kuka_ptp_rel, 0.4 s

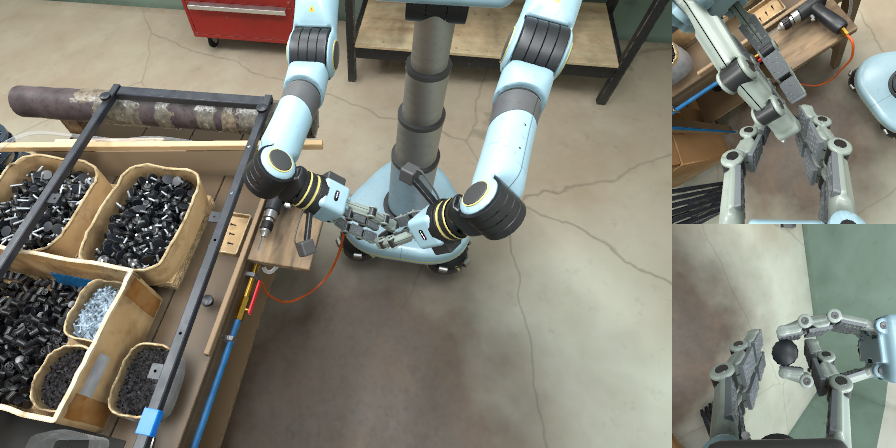R joints 44 -2 55 51 -97 -163, 586 -39 281, -6 79 -61, 16 61 77, 42. L joints 57 -12 34 33 -94 65, 596 -27 272, -16 -62 -77, -83 51 -23, 27. Torso joints 555. Camera 990 2 938, -51 -16 -84, -21 98 -6

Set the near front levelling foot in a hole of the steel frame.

R: PTP_REL {A1 0.94, A2 -0.49, A3 -2.56, A4 -0.48, A5 1.27, A6 -1.06}
L: PTP_REL {A1 -0.03, A2 0.00, A3 0.05, A4 -0.01, A5 -0.02, A6 0.02}
L: GRIP(18.5)
